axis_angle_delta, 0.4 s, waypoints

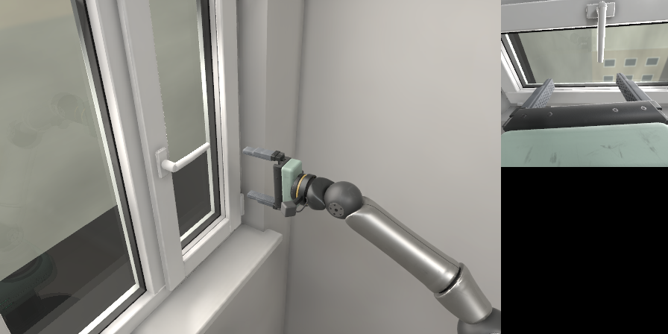R 555 -213 1331, 100 0 -6, 6 3 100, 110. Base. Camera 139 430 1829, 46 -71 -53, -84 -54 0

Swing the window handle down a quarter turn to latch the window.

position: -0.4 0.2 1.6; rotation: 0.41 -0.91 0.00 4.0
base: 0.0 0.0 0.0
